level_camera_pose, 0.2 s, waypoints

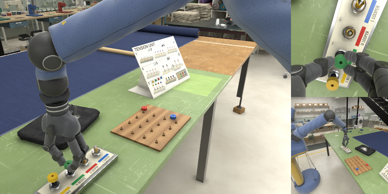R -240 491 571, 0 100 0, 96 0 -29, 17, tips 0 -20 176, 15 19 177, -15 19 178. Base. Camera 1422, 0 43 90, 100 0 0
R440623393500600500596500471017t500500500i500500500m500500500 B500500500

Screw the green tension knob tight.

R441623393500600500574500433002t500507498i500496499m500495499
